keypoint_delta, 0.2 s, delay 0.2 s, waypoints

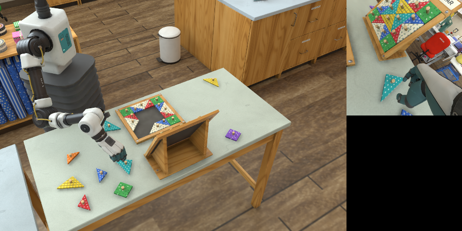R -282 1113 925, 0 100 0, 91 0 -42, 22, tips 15 21 124, 15 73 126, 6 43 74, -10 40 66, -22 39 60. Base. Camera 1182, -2 68 74, 100 2 0

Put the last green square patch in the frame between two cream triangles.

R500499501496501501504501498t500500500i500500500m500500499r500501499l500500500 B500500500
